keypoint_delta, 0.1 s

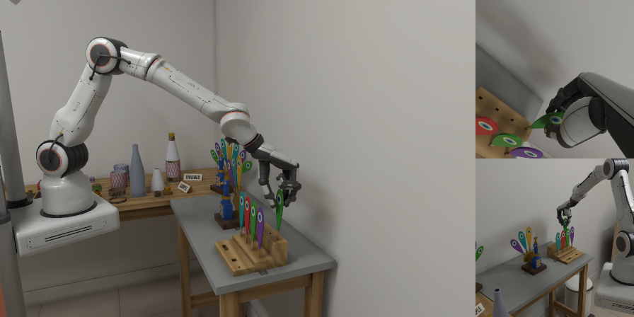R 129 362 972, 8 99 -15, 93 -2 36, 16, tips 21 48 176, 34 85 178, 9 85 178, -14 57 94, -30 55 85. Base. Camera 578, 0 23 97, 100 0 0

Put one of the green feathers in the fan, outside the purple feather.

R500500500505500502495500498t500504500i500494500m500495500r500500500l500500500
